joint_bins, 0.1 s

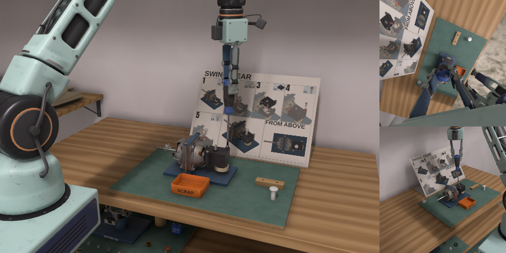R joints 21 37 -9 63 5 79 29, 567 -260 287, 1 -2 -100, -84 -55 0, 31. Torso joints 399. Base. Camera -453 -464 533, 90 29 -34, 30 -95 0

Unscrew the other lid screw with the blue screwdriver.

133 128 137 127 123 129 86 3 128 128 128 128
